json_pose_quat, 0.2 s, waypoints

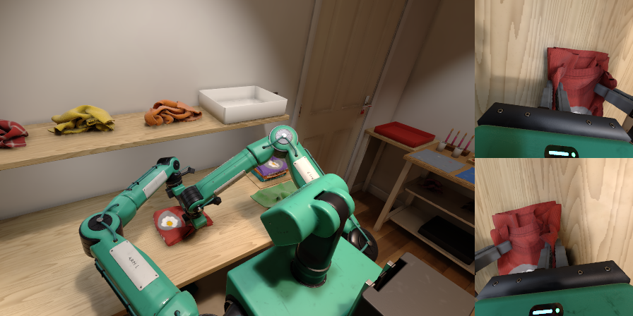R 524 63 22, 29 -16 -95, -96 -6 -28, 7. L 642 63 24, -28 -16 -95, -96 3 28, 7. Base. Camera -118 346 757, 70 -51 -51, -55 -83 7
{"right": {"position": [0.524, 0.063, 0.022], "rotation": [0.042, -0.712, 0.683, -0.160], "gripper": 0.007}, "left": {"position": [0.642, 0.063, 0.024], "rotation": [0.160, 0.694, -0.701, -0.042], "gripper": 0.007}, "base": [0.000, 0.000, 0.000]}

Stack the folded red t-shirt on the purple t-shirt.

{"right": {"position": [0.512, 0.054, 0.041], "rotation": [0.022, -0.732, 0.652, -0.197], "gripper": 0.005}, "left": {"position": [0.630, 0.061, 0.042], "rotation": [0.200, 0.703, -0.682, -0.010], "gripper": 0.005}}
